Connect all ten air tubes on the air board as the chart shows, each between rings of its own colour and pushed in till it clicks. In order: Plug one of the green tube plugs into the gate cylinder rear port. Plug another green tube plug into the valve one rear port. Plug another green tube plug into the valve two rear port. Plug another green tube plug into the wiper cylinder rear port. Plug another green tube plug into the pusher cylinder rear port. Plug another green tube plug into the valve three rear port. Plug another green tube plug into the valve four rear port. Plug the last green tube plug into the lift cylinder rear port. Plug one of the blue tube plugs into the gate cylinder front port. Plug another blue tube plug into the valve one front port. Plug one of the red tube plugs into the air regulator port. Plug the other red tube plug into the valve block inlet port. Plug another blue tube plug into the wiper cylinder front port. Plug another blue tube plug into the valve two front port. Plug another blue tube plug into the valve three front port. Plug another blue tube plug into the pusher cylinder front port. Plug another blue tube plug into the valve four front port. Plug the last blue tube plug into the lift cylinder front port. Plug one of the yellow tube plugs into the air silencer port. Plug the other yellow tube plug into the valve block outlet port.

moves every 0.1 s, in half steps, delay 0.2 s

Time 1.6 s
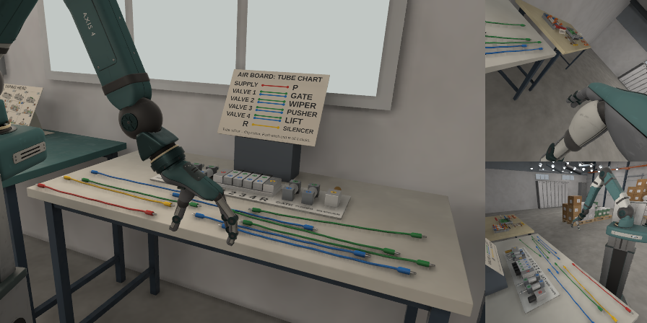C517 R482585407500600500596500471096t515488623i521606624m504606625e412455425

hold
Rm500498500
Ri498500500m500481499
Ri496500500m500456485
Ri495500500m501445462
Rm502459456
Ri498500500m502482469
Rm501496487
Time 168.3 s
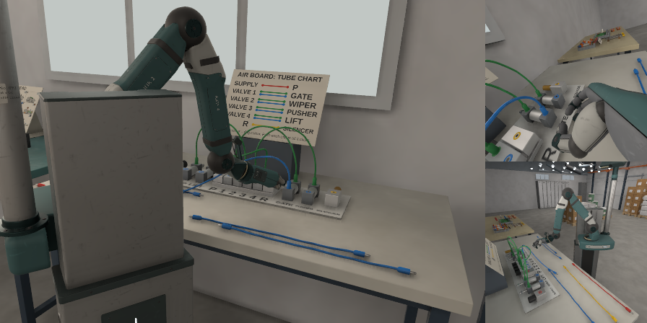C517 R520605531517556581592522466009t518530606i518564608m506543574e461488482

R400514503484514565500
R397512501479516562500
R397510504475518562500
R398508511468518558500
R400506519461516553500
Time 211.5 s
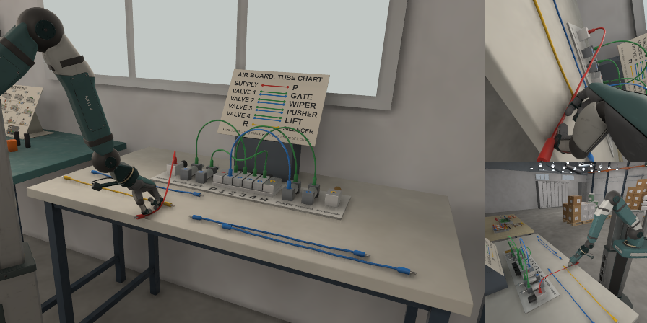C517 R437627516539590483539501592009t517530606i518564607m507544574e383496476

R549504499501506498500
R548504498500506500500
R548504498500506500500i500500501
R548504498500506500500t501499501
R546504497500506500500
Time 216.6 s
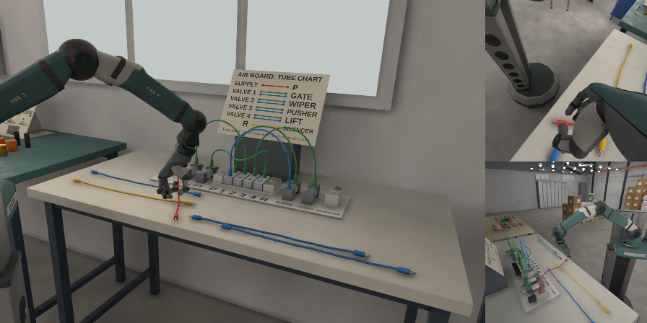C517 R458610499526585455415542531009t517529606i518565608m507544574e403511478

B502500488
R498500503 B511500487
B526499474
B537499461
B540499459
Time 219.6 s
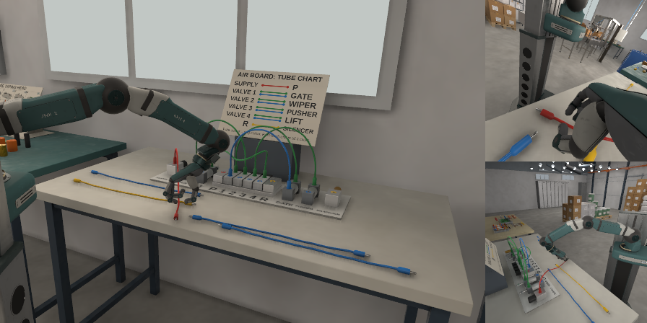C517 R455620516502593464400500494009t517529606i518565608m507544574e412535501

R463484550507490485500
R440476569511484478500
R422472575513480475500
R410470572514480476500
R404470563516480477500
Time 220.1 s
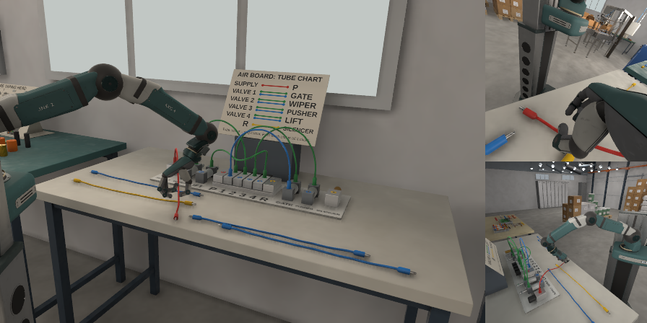C517 R445617529517594470402513485009t517529606i518565608m507544574e400518507

R402476555513480482500
R400480550510480487500
R400486550504478493500
R402492551498478499500
R403498553491476504500
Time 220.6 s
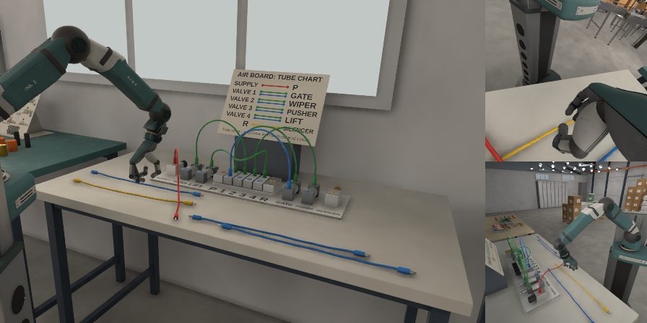C517 R418610547538591486411532469009t517529606i518565608m507544574e377500512

R403502556481476508500
R404504559473476510500
R403506561469478509500
R399506556464478509500
R397506548464476506500
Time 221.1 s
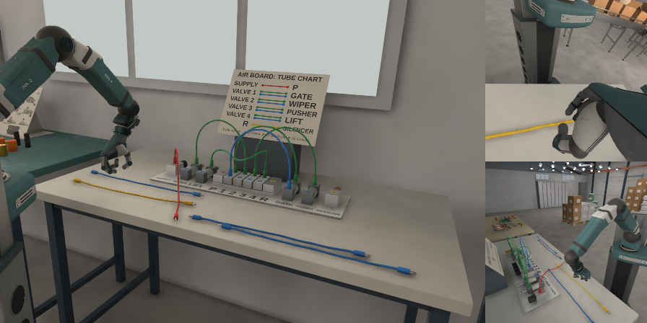C517 R386610564537590478420519443009t517529606i518565608m507544574e363508526

R411504535467480504500
R430502523476484502500
R463502511486492501500
R492502502495498501500
hold
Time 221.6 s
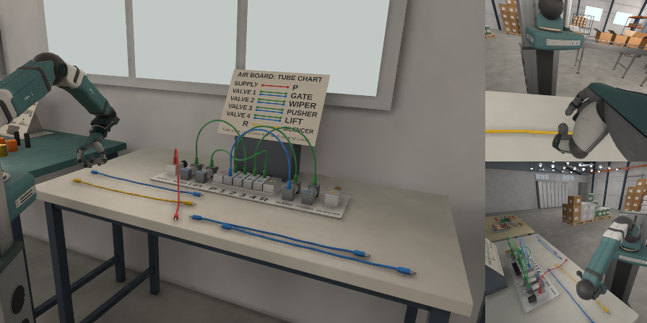C517 R365610572539584463430501429009t517529606i518565608m507544574e351523538

hold
hold
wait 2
R502500501
hold
hold
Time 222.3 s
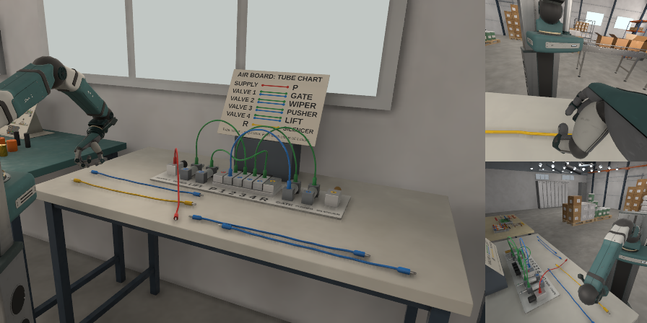C517 R365610572539584462430500429009t517529606i518565608m507544574e351524539

hold
B497500497
B488500488
B475501476
R503498495 B462501467
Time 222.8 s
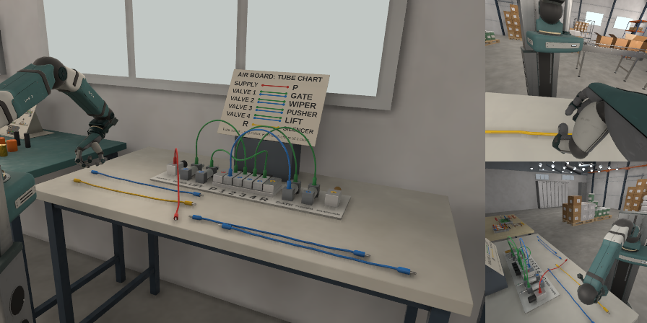C517 R368611570538584461429500430009t517529606i518565608m507544574e353524536

B452501460
B444502451
R501498498 B440503443
B438503442
B439503444
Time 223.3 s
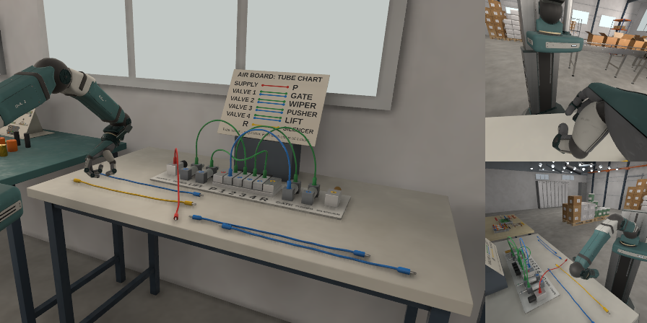C517 R390610537531584455418500443009t517529606i518565608m507544574e369524506

B444503447
B452502454
B461501464
B473501475
B486500486
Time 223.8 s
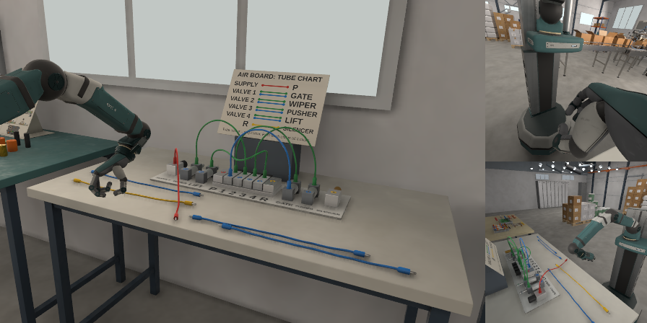C517 R406610498522584450409500460009t517529606i518565608m507544574e380524472

R499502506 B501500492
B516500485
B530499472
R503502502 B542498459
R504502500 B552498452
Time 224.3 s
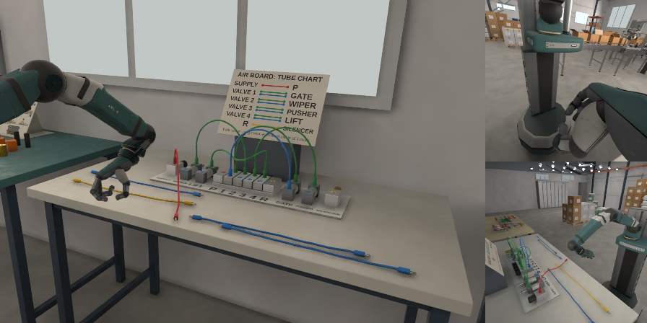C517 R415610498519584449406500466009t517529606i518565608m507544574e386524472

R503502499 B558497449
B559497448
B556497452
B549498459
B538498468
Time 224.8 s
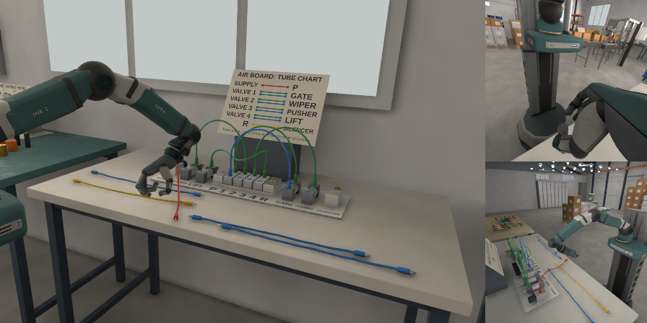C517 R446611509509584446401500484009t517529606i518565608m507544574e412524489

B525499479
B511499493
R496498500
hold
hold
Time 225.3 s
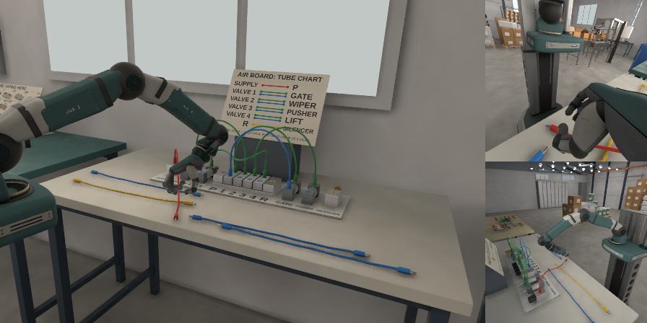C517 R455611512506584446401500489009t517529606i518565608m507544574e423524495

hold
hold
hold
R495520504 B500500500
R491540511497498501500
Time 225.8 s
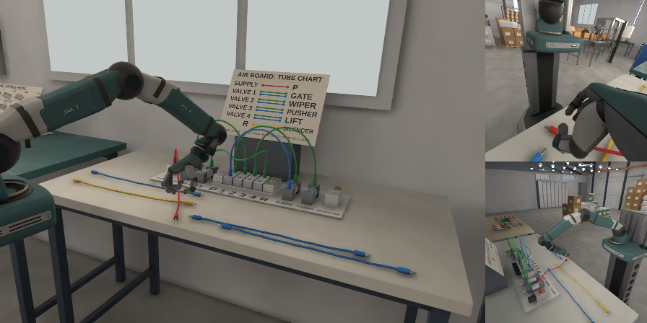C517 R454611512506584446401500489009t517529606i518565608m507544574e422524495

R491546511
R494542506
R497526501
hold
hold
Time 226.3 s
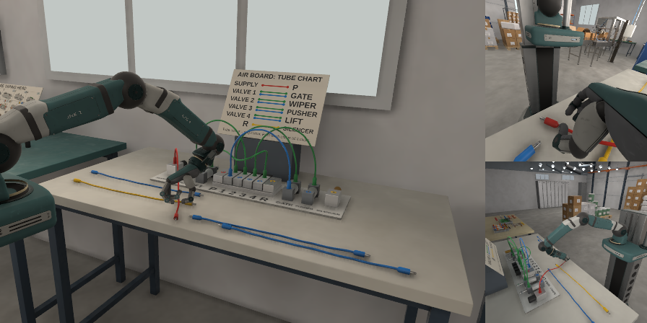C517 R453621514507583444401500488009t517529606i518565608m507544574e423531498

R500500500500500500500
R499500497
R499508486502502501500
R499516474503504499500
R500520469
R499520474502504501500
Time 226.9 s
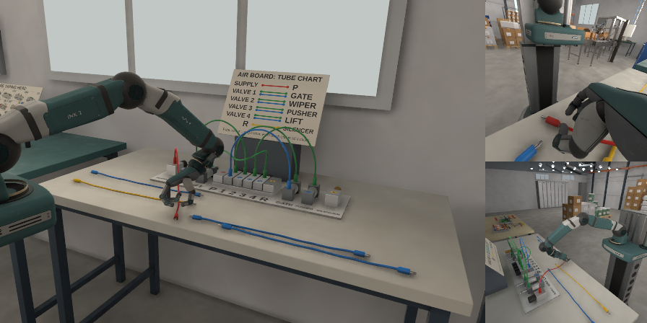C517 R452623511506583445401500489009t517529606i518565608m507544574e424530497

R499524483
R499524490500502500500
R501516498
R500506500
hold
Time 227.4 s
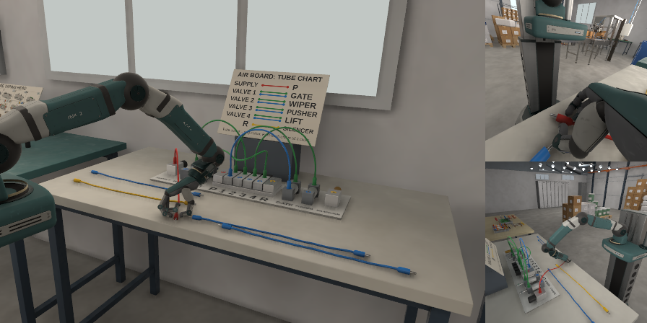C517 R452628507505584445400500491009t517529606i518565608m507544574e425531495

hold
R500500500m499500501
Rt501505500i501495500
hold
Rt500504500i500495500
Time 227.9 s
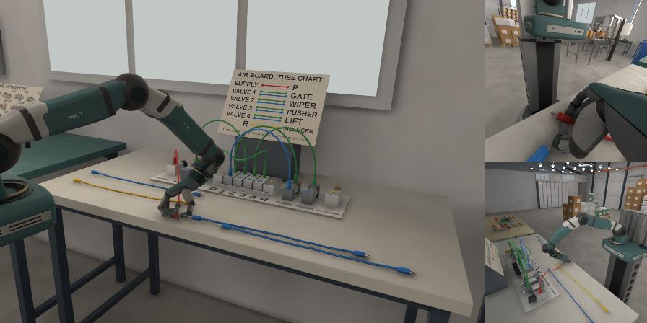C517 R452628507505584446400500491006t518531606i518562608m506543574e425531495

Ri500495500
Rt500500499i500497498m501500500
Rt501508496i502490495m501500497
Rt502515492i503484491
Rt502513493i503487493m500500497
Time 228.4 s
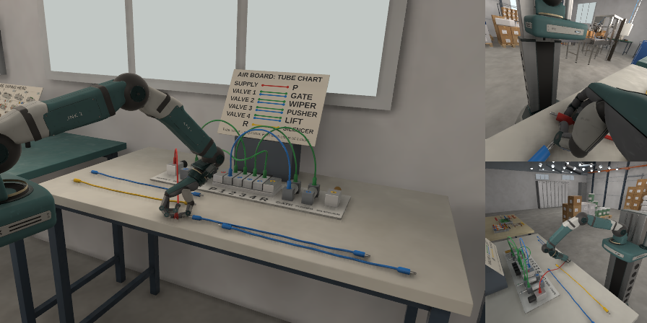C517 R452628507505584446400500491002t518533606i518558607m506543573e425531495

Rt501509496i501491496m500500497
Rt501507497i502493497m500500497
Rm500500497
Rm500500497
hold
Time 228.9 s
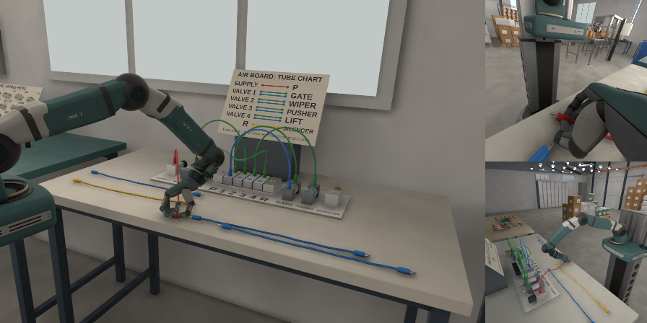C517 R452628507505584446400500491001t518534606i520557608m507544568e425531495

Ri500492496m500500497
hold
hold
Rt501508496m500501498
hold
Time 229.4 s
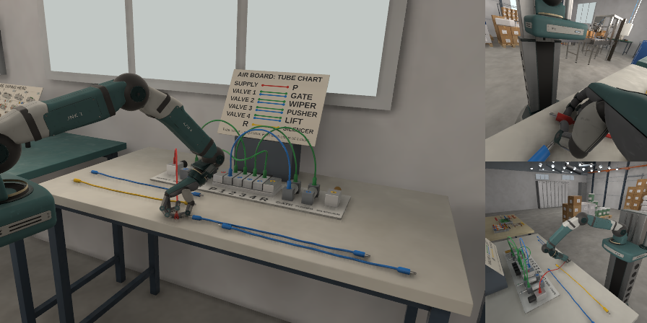C517 R452628507505584446400500491001t518534606i519557608m507544565e425531495

hold
R499498502
R499486502
R499472502501500498500
R501462505503502490500
R504458512506504483500
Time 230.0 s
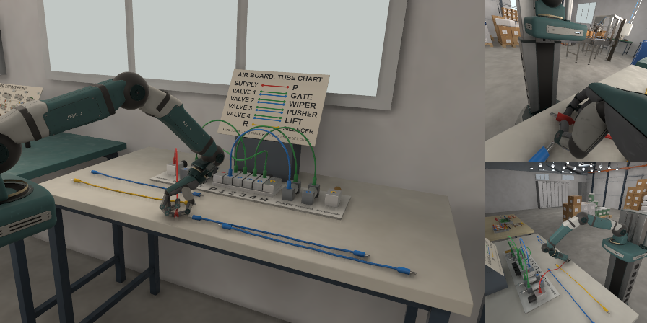C517 R452624508506584446400502491002t518534606i519557608m507545563e425529495

R506460520510506476500
R507464523513508471500
R509468524516510470500
R508472526517510468500
R510474527519512469500
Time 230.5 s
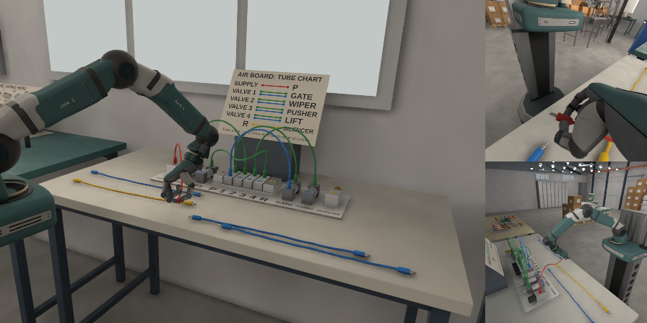C517 R455615514524586455404527500002t518534606i519557608m507545563e418514492

R510472527520512467500t501509496i501491495
R509470528522514467500t501508496i501492495
R509470531525516466500i501491495
R513470533528518465500t501509496
R513470536533518464500t501511495i502490494
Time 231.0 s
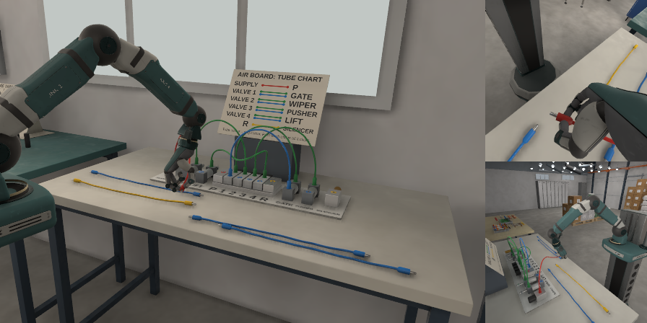C517 R457608522543584466416551519001t518534606i518557608m507545563e409500486

R512470538536520463500t501512494i502488493
R512470542539520465500t502514493i503487492
R512472547541520466500t502516491i502485490
R512474549545522468500t503518490i500484490
R513478552549520469500
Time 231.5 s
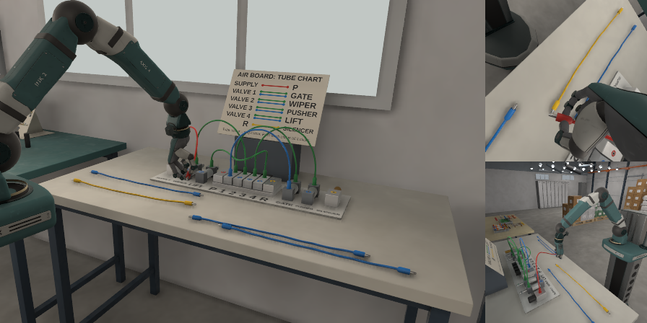C517 R462600534565574483442562553001t517534606i519557607m507545563e398489479

R514482555551518470500
R513488557550518474500
R515492560554516476500
R517498564556514477500
R519504570556512480500
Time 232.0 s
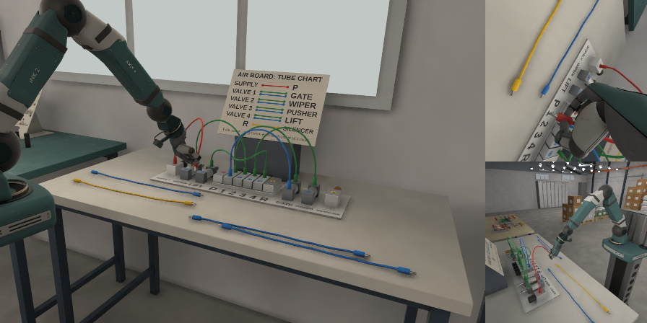C517 R467594549580559501469540586001t517535606i519557607m507545563e395487478

R526512581555508482500
R535518589551506484500
R542528589535502488500
R547534584517500494500
R545536576
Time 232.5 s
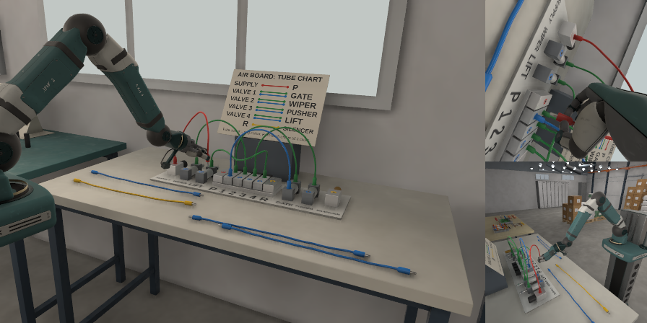C517 R476597571589543518480501598001t517535606i519557607m507545563e404500492

R540532566
R530524551
R522518534
R510510518
Rt503516491i503486492
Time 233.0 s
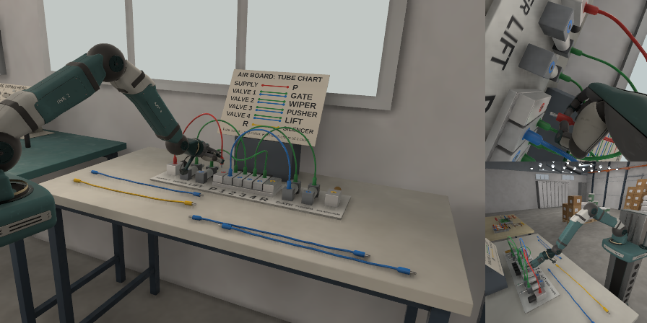C517 R487604586589542519480498598001t517534606i519557607m507545563e410515500

Rt502512493i502489494m500501499
Rt501508496i501493497
hold
hold
hold
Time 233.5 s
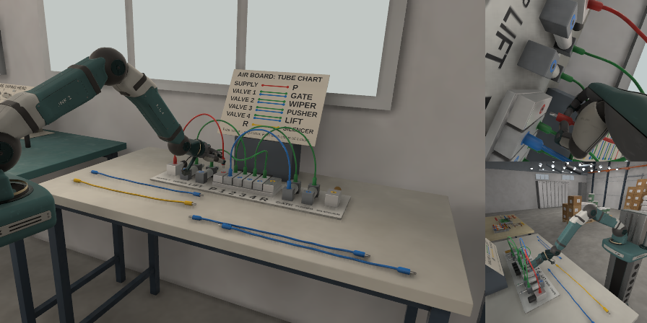C517 R487604587589541519479498598002t517534606i518557608m507546562e410515501

hold
hold
R500506500
R500512500
R500518500
R500520500
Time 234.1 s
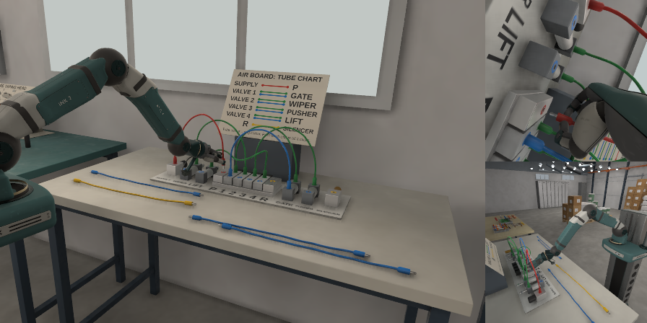C517 R487605587589542519479498598002t517534606i518557608m507546562e410516501

R500518500
R500514500501500503500
R500510500501502505500
R501508498503502507500
R501506498501502505500t502510495i502491495
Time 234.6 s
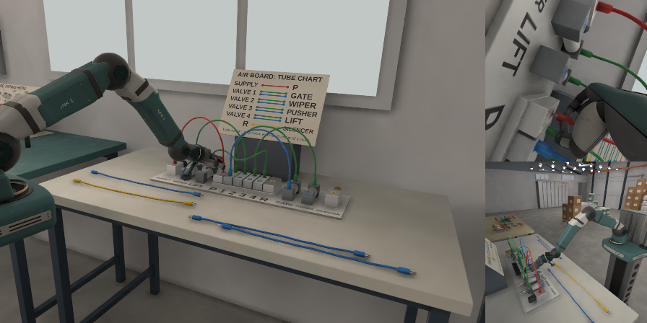C517 R487609587588543519480497598002t517534606i518557608m507546562e411519502

Rt502512494i502489494
Rt503514492i503487492
Rt503515491i503486491
Rt503517490i503485490
Ri503484490
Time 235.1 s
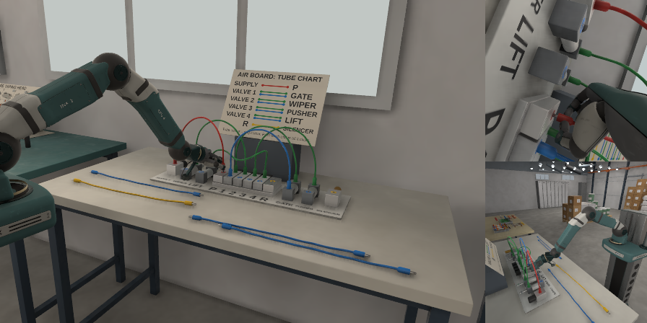C517 R487610587587545519481496598002t517534606i519557607m507546562e411519502

Ri503484490
R501504498500500500500t503517490
hold
R501508498
R501514498501502503500
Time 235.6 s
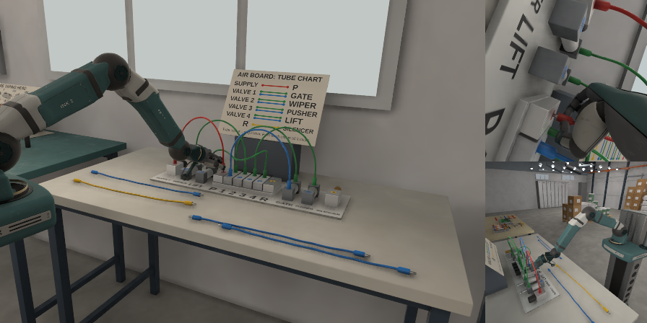C517 R487610587587545519481496598001t517535606i519557607m507546562e411519502

R501518498501502505500
R501520498
R501522498500502504500
R501526498
R501524498
